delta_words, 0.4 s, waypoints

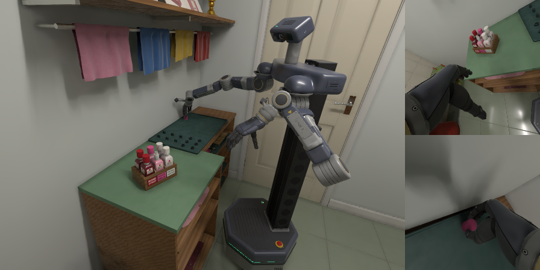R -121 640 1628, 0 100 0, -22 0 97, 24, tips 15 27 124, 24 66 125, 6 67 124, -10 40 64, -21 39 58. L 183 413 730, 0 100 0, 100 0 3, 96, tips 15 12 123, 21 -106 124, 4 -106 125, -13 -107 122, -28 -104 102. Base. Camera 678, 2 45 89, 100 -4 0

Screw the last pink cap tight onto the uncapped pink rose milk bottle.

R right 6 up 30 near 34 ccw 16 close 16t503525492i499486496m500488496r500500496l501501496 L right 0 B500500500
